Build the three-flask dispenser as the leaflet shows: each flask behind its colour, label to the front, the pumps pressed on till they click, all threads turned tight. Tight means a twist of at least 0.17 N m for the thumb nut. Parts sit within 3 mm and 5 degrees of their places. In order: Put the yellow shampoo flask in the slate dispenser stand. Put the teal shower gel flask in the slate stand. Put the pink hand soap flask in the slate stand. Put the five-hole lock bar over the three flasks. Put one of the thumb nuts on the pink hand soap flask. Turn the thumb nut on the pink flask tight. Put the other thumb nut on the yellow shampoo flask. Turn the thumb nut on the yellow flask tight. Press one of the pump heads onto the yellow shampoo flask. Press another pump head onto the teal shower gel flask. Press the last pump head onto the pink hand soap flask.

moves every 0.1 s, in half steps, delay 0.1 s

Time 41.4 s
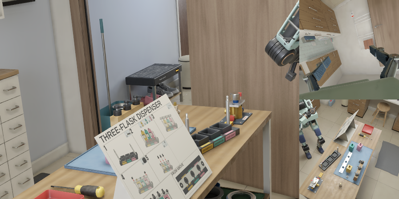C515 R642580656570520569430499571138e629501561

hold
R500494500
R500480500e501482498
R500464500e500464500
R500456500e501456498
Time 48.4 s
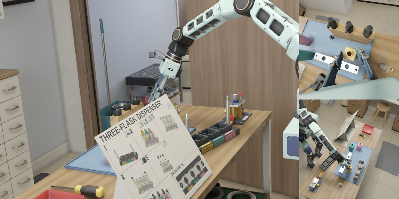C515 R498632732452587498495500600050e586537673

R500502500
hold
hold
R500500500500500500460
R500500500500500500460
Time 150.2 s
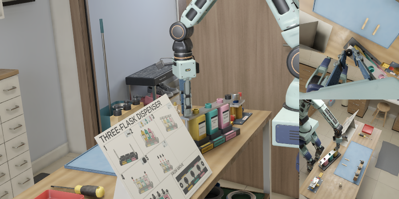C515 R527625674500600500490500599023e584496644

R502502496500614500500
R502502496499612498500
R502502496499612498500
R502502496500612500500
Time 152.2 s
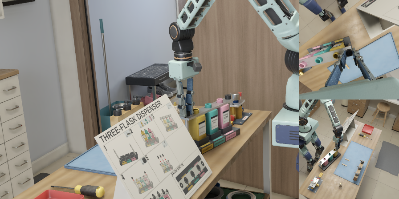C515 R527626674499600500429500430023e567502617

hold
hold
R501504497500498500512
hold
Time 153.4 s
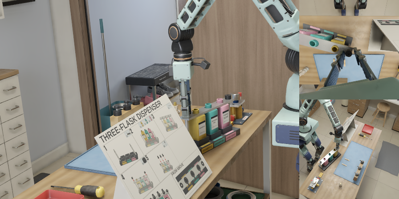C515 R527626674500600500489500401036e570500622

R501498502500384500500
R502500499500384500500
R500500500498386501500
R500500500498386501500
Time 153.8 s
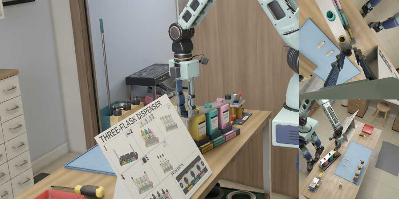C515 R527626674500600500570500428036e575498628

R500500500500388500500
R500500500500386500500
R500500500500386500500
R501500502500384500500
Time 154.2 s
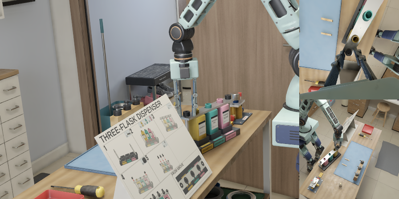C515 R527626674500600500600500507036e578497634

R500500500500384500500
R500500500497386499500
R500500500499386498500
R501500502500386500500
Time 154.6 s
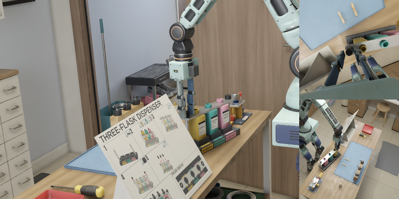C515 R527626674500600500558500581036e581496638

R500500500500386500500
R500500500500388500500
R498500501500386500500
R500500500500384500500e507502512
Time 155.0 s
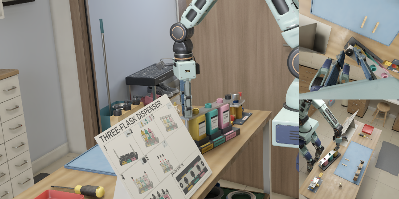C515 R527626674500600500475500597036e583496642

R500500500499384498500
R500500500499386498500
R499500503500384500500
R500500500500386500500
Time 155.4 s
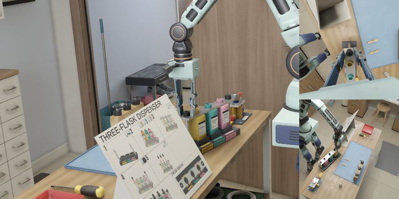C515 R527626674500600500409500542036e585496646

R499500498500394500500
R500500500500434500500
R501500502498478501500
R500500500
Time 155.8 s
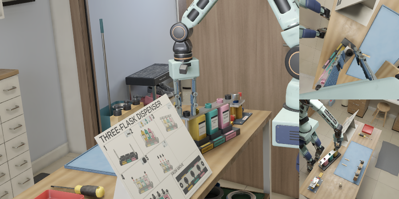C515 R527626674500600500402500481036e587497649

R500500500500500500500
hold
R500500500500500500464
hold
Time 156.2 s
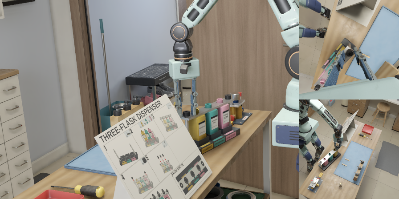C515 R527626674500600500402500481036e587497650

hold
hold
hold
hold
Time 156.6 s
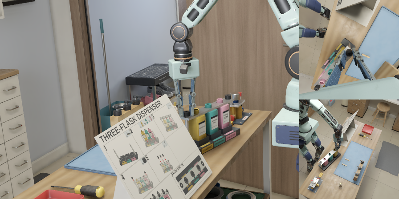C515 R527626674500600500402500480024e587497650

R500500500500510500500
R502500499500550500500
R502500499500592500500
R502500499500612500500
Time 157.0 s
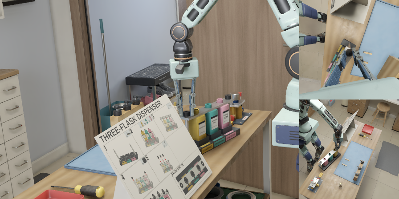C515 R527626674500600500400500507023e587496649

R502500499500616500500
R502500499500616500500
R503500498500616500500
R503500498500616500500
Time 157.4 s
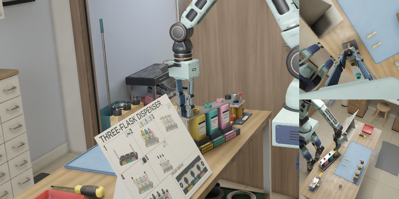C515 R527626674500600500442500581023e584496645

R503500498500616500500
R503500498500616500500
R502500496500618500500
R502500496500618500500
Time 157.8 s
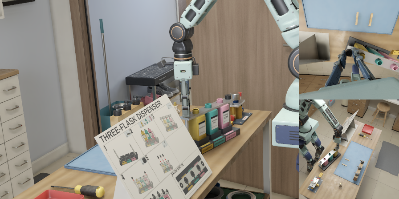C515 R527626674500600500527500596023e582496641

R502500496499616498500
R502500496499616498500
R502500496500616500500
R502500496500616500500e484504472
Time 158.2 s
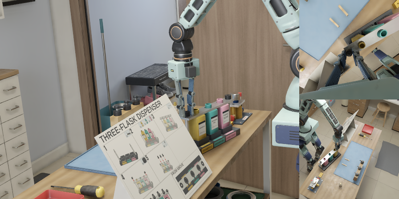C515 R527626674500600500592500540023e580497637

R501500495499616498500
R501500495500618500500
R501500495500614500500
R500500496499616498500
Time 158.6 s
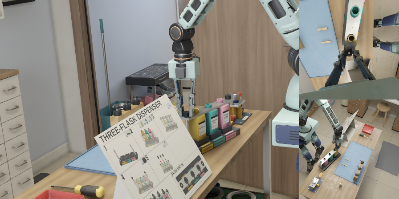C515 R527626674500600500589500454023e577497631

R500500496500616500500
R501500497500618500500
R501500497500618500500
R501500497500618500500
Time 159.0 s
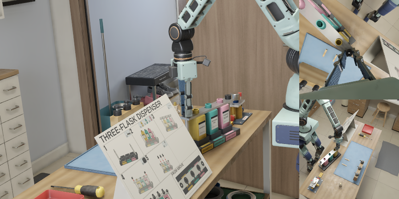C515 R527626674500600500520500402023e573499626

R501500497500616500500
R501500497500616500500
R502502496499606498500e463528450
R501500497499568498500
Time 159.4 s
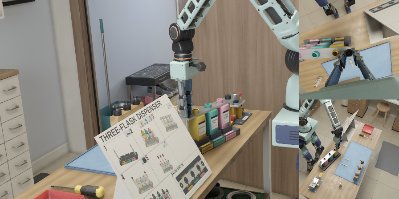C515 R527626674499600499437499422023e568502619

hold
hold
R501500497500500500500
hold
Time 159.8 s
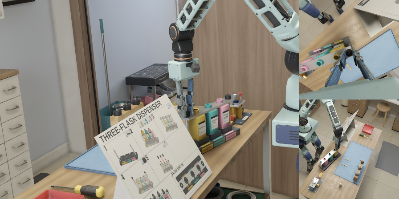C515 R527626674500600500423499436023e565505614

hold
R501500497500498500513
hold
hold
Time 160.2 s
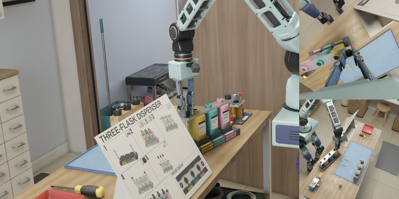C515 R527626674499600500423499436025e565505614

hold
R500500500499492498500
R500500500499452498500
R501500502500408500500
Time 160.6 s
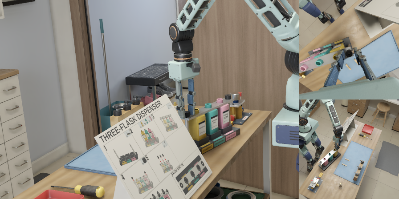C515 R527626674500600499429500430036e565505614

R501500502501388502500
R500500500500386500500
R499500498500384500500
R499500498498384501500
